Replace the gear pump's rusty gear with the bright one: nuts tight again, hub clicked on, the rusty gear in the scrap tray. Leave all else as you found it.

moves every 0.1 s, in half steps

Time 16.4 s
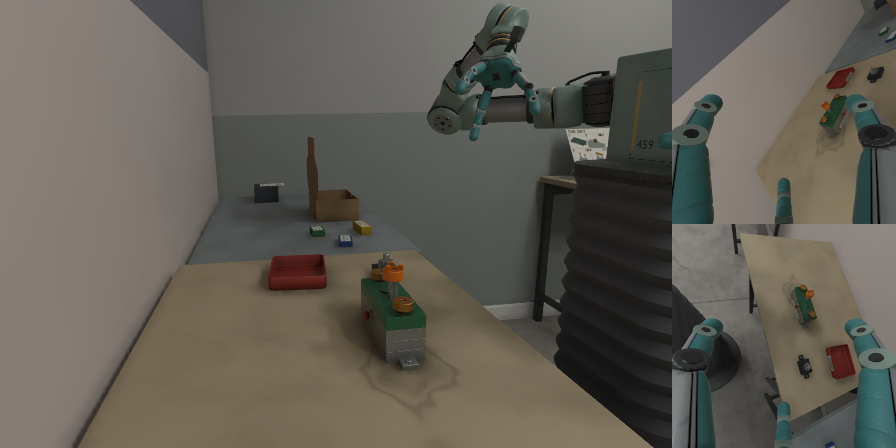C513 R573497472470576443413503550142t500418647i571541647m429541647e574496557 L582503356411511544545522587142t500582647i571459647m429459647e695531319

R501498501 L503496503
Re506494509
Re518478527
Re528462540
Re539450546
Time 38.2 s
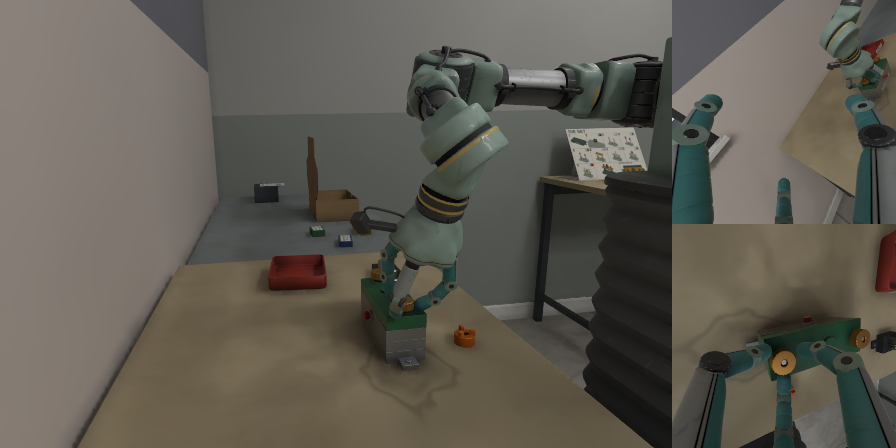C513 R521562395481592536555480581035t500475646i522512647m477513646e543486441 L568503303411511544545521587142t500582647i571459647m429459647e680531266

R494498500501656501500m499500501
R494498503499654501500m501500500
R496498504496654501500t500499500i501501499
R497500508490654507500
R497500511486652514500
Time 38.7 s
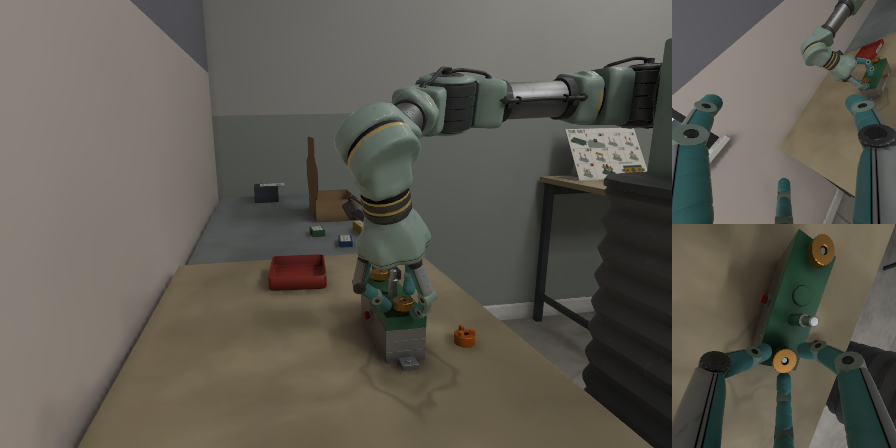C513 R521562395521592532598481490035t500475646i523513646m477513646e543495437 L568503303411511544545521587142t500582647i571459647m429459647e680531266

R500502514484650521500
R501500513489648523500e503576603
R503500511493632518500t500498501
R501498507496590510500
R501498504499548504500
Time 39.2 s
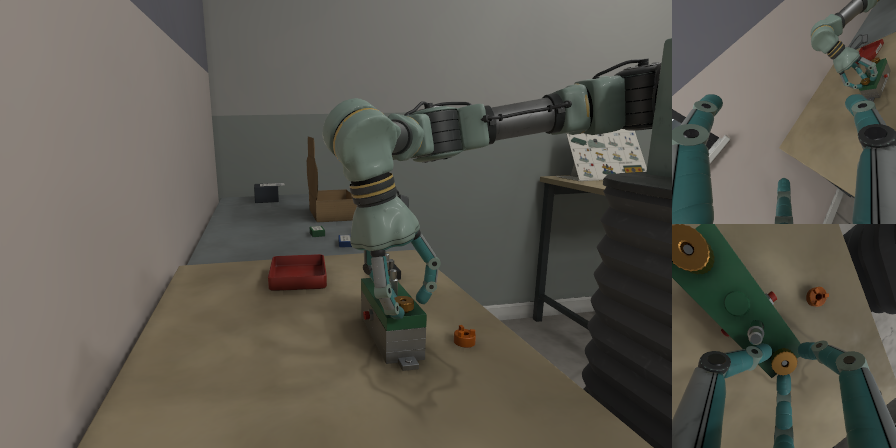C513 R521562396525597501552488415036t500475646i523513646m477513646e543508456 L568502304411511544545521587142t500582647i571459647m429459647e680531266

Rt500498501
hold
R501500501
hold
hold
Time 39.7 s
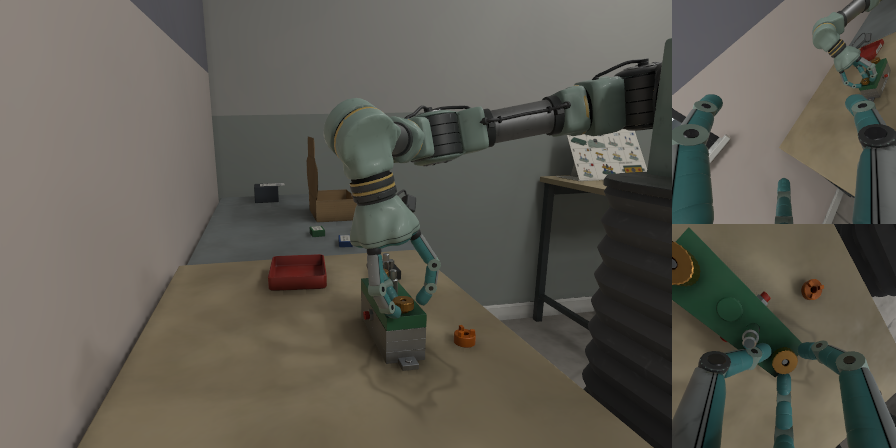C513 R521562396524597499545488411036t500475646i523513646m477513646e544509456 L568503303411511544545521587142t500582647i571459647m429459647e680531266

R503500503500496500500t500501501i499499501m501500501
Rt500504501i496498501m503498501
Rt500504500i496498500
R503502500500496500500t500505500i495497500m504497500
Rt500505500i495497500m505497500
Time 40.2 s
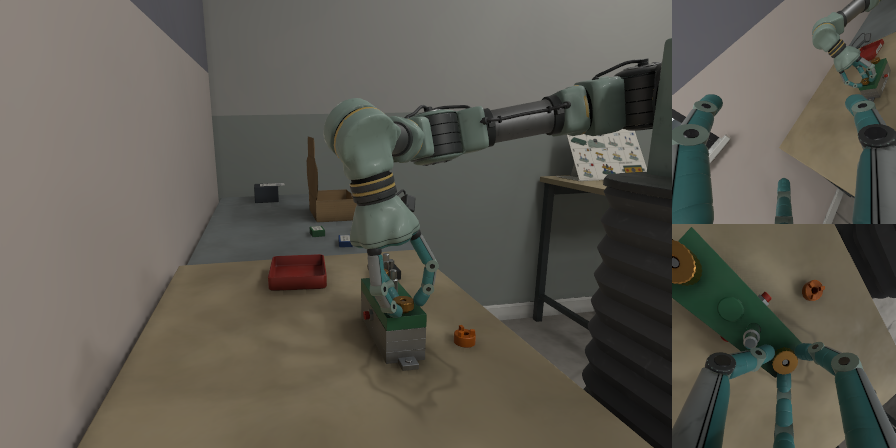C513 R521562396524597500546488412028t500479647i520511647m481511647e544508456 L568503303411511544545521587142t500582647i571459647m429459647e680531266

R503500500499494501500t500501500i499500500m502499500
R503500500499492501500t500506497i491495495m508496496
R503502500500488500500t500513493i483490490m516491491
R503500500500478500500t500518491i477487486m521488487
R503498500500460500500
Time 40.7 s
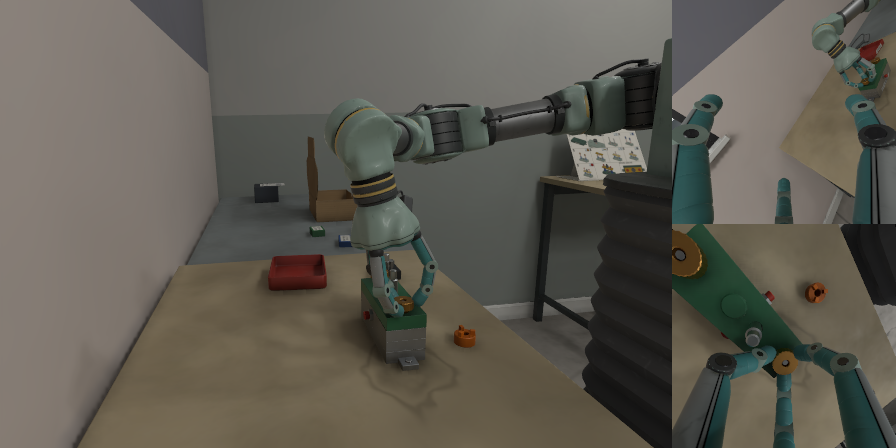C513 R521562396524597502553488416024t500481646i518510646m483510646e543508455 L568503303411511544545521587142t500582647i571459647m429459647e680531266

R504498499499424499500m520489489
R503498497499386499500i479488488
R506498497500360500500t500511495i485491492m514492493
R506498497500348500500i484490492
R507498499500344500500i485491492
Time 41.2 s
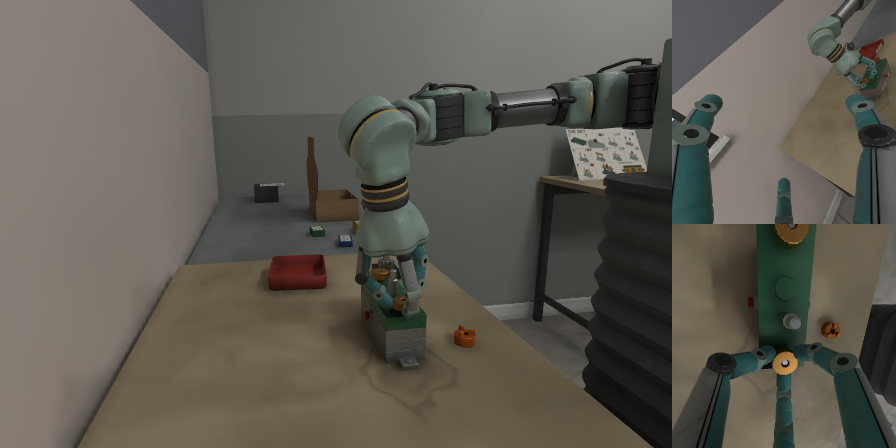C513 R521562395515597518597488480024t500481646i518510646m483510646e542499449 L568503303411511544545521587142t500582647i571459647m429459647e680532266

R506498500500344500500t500513494i483490491m516491492e499460484
R507498501500344500500t500511495i485491492m513492493
R508498503500344500500
R507498504501344499500t500512495i484491492m514492493
R506498506501344499500t500511495i485491492
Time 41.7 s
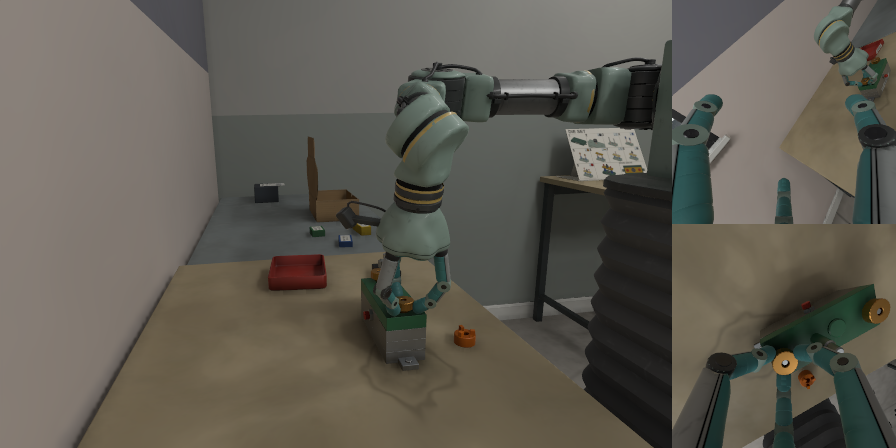C513 R521562395491597522563488577024t500481646i518510646m482510646e542491449 L568503303411511544545521587142t500582647i571459647m429459647e680532266

R506498506501344499500e501478544
R506498509500344500500t500512495i484490492
R503498509500344500500t500514494i482489490m517491491
R503498509500346500500t500515493i480488489m519489490
R503498509500354500500t500516492i479488488m520489489
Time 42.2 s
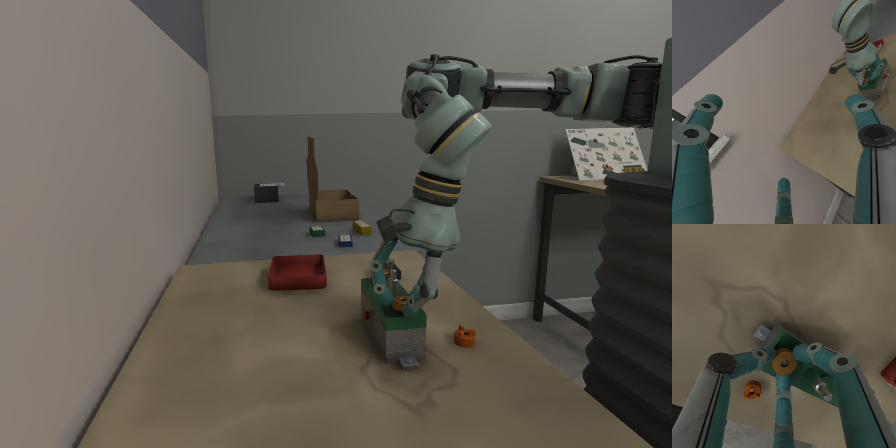C513 R522562395476597503462488592024t500481646i518510646m482510646e543486460 L568503303411511544545521587142t500582647i571459647m429459647e680531266

R501498507500368500500
R500498506500408500500
R500498506
hold
hold
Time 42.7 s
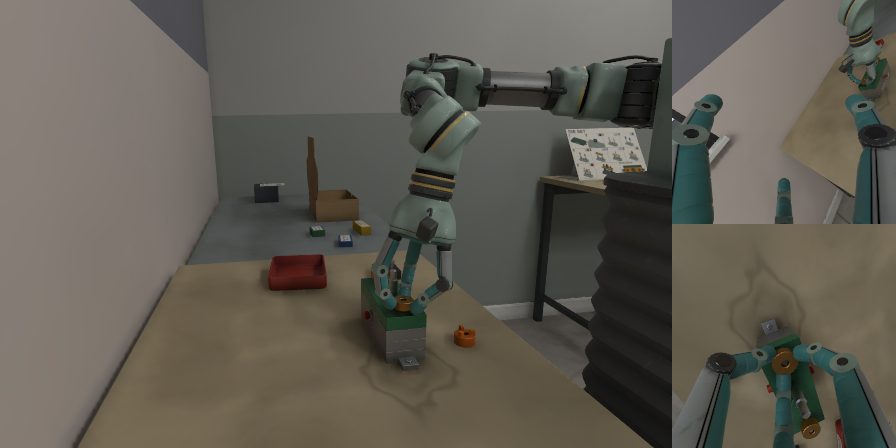C513 R522562395478597492423488562024t500481646i518510646m482510646e544484468 L568503303411511544545521587142t500582647i571459647m429459647e680531266

hold
Rt500514494i483489490m517491491
Rt500507497i491494496m509495496
Rt500501500i499500500m501500500
R500498503499508501500t500499500i501501500m499501500
R501498501499522501500t500498500i502502500m498501500
R503498500500552506500t500497499i502502499m497502499
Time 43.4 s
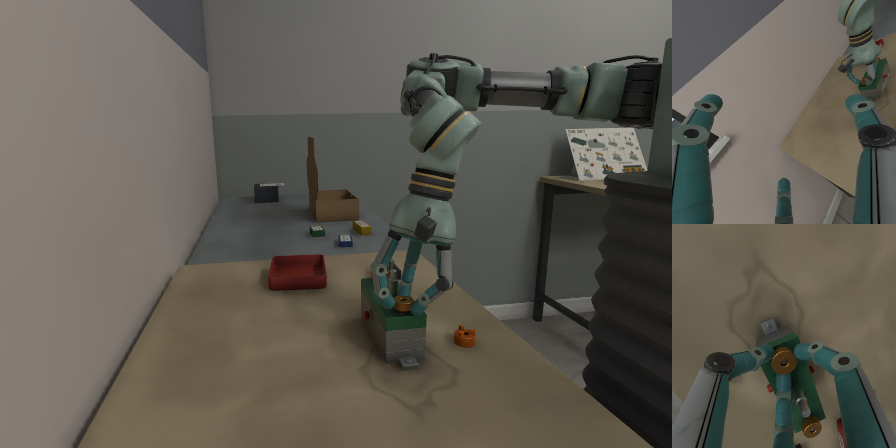C513 R522562396477597492425488565028t500478646i520511647m481511646e544484468 L568503303411511544545521587142t500582647i571459647m429459647e680531266

R504498499498588513500i503502500m497502500
R504496496501622521500t500498500i502501500
R504496493504642527500t500499500
R503494492508652526500
R499494493510654518500
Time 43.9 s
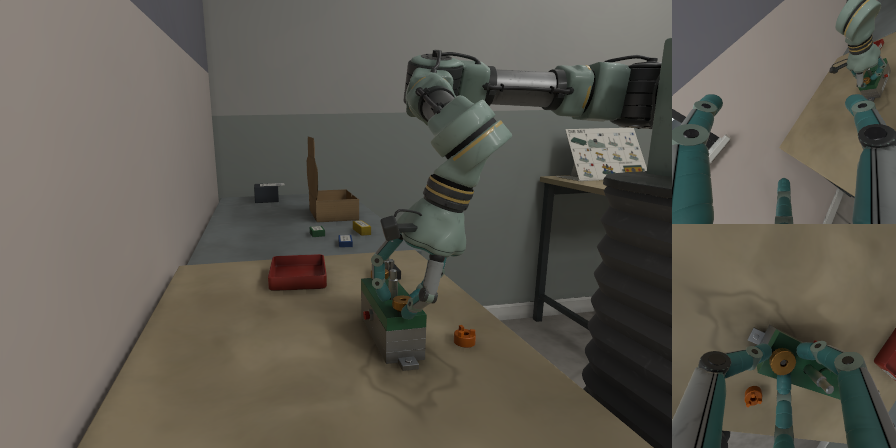C513 R522562395468593516494481598034t500475646i522513646m479512646e542485453 L568503303411511544545521587142t500582647i571459647m429459647e680531266

R497496494507656510500
R497496497504656504500t500499500i501501500m499500500e505536414
R497498500501656501500m499501500
R496498501501654501500
R496498504499654501500t500499501
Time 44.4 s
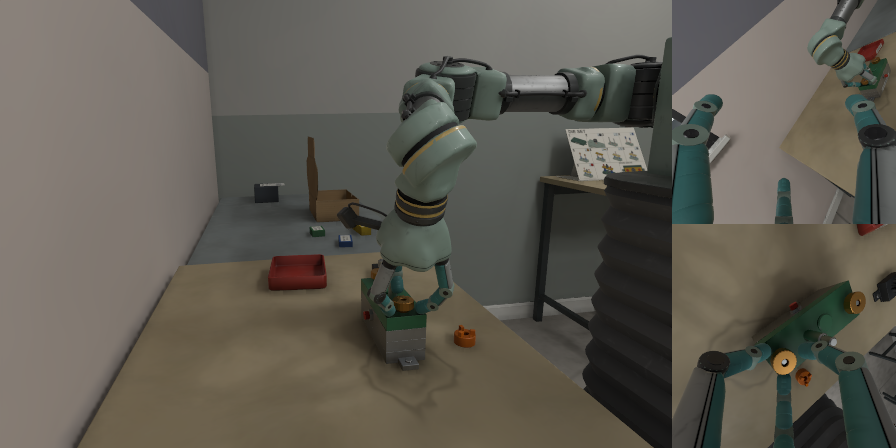C513 R521561395498591540584479550036t500475646i523513646m477513646e543490437 L568503303411511544545521587142t500582647i571459647m429459647e680531266

R494498506497654503500
R496500507490654507500t500499501
R499502510486652514500t500499500e497566574
R501502513484650521500e498574600
R501502516489648523500t500498500e503582600
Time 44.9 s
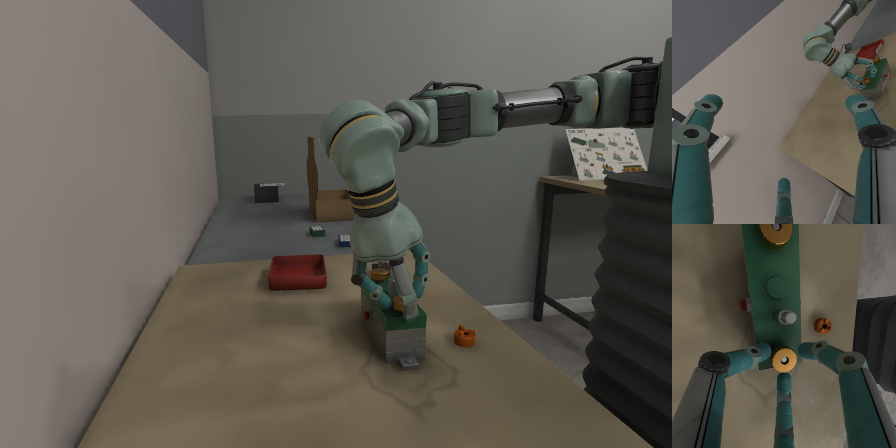C513 R521562395527595518586484452036t500475646i523513646m477513646e543501445 L568503303411511544545521587142t500582647i571459647m429459647e680531266

R501500513493632518500
R500500508497590511500t500497501
hold
R501498501
Rt500498501
